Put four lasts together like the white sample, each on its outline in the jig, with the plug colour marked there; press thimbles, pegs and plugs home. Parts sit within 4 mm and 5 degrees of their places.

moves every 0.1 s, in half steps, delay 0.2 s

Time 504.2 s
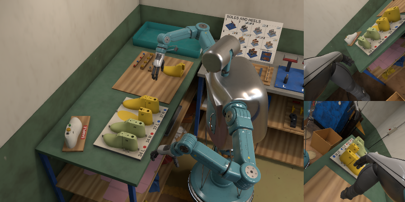C543 R504819660499600501455500411083t515498625i521596625m504596625e576775714 L508816483500600500591500458096t515512623i521394624m504394625e591792444

R552500600
R552500598
R552500598500498500500
R554502598500496498500
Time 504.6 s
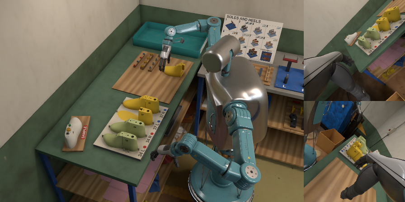C543 R515819682499600500457500410083t515498625i521596625m504596625e593767712 L508816483500600500591500458096t515512623i521394624m504394625e591792444

R552508598
R548518592502498498500
R538538572
R524554546
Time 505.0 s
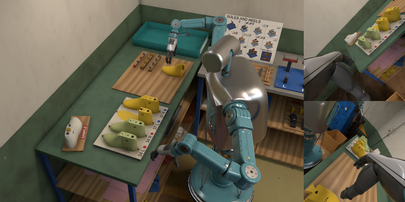C543 R527819703500600499458499409083t515498625i521596625m504596625e601765710 L508816483500600500591500458096t515512623i521394624m504394625e591792444

R510554522
R504542508
R502522502
hold
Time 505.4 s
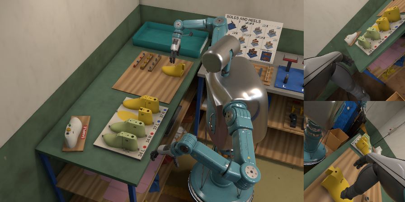C543 R532829714500600500459500409083t515498625i521596625m504596625e602767711 L508816483500600500591500458096t515512623i521394624m504394625e591792444

R500500500500498500500
hold
hold
hold
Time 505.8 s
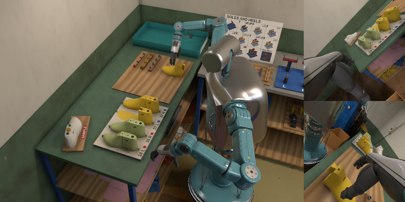C543 R533832714500600500459500409083t515498625i521596625m504596625e602767711 L508816483500600500591500458096t515512623i521394624m504394625e591792444

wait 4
R498520502
R496542502
R498562500
R500572500
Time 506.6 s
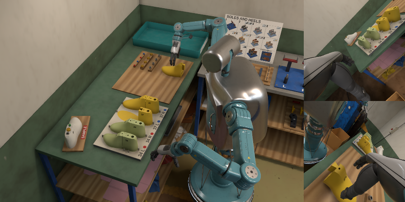C543 R532834714500600500460500408083t515498625i521596625m504596625e601768711 L508816483500600500591500458096t515512623i521394624m504394625e591792444

R500572500
R500564500
R500548500
R500530500
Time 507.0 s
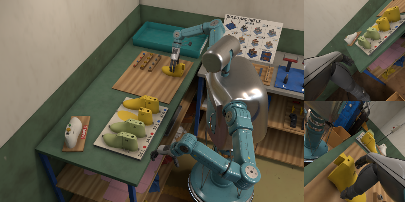C543 R532847714500600500460500408083t515498625i521596625m504596625e597771713 L508816483500600500591500458096t515512623i521394624m504394625e591792444

R500514500
hold
hold
Rt500502500i500497500m500497500
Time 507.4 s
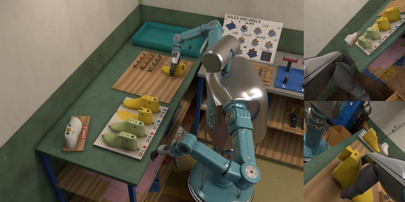C543 R532855714500600500460500408083t515498625i521596625m504596625e595773713 L508816483500600500591500458096t515512623i521394624m504394625e591792444

Rt500508500i500492500m500492500
Rt500511500i500488500m500488500
Rt500511500i500488500m500501500
Rt500499500i500498500m500500499
Rt500514500i500492500m500495499
Rt501530497i500482499m500488499
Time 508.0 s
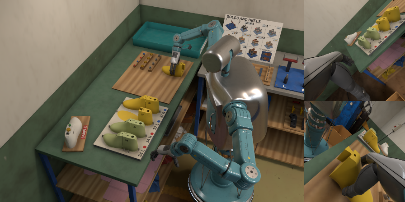C543 R532855714500600500460500408070t515504624i521587625m504591626e595773713 L508816483500600500591500458096t515512623i521394624m504394625e591792444

Rt503541493i499474497m500486499
hold
Rt502541492i499473496m500485498
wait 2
R500478498
R500450498
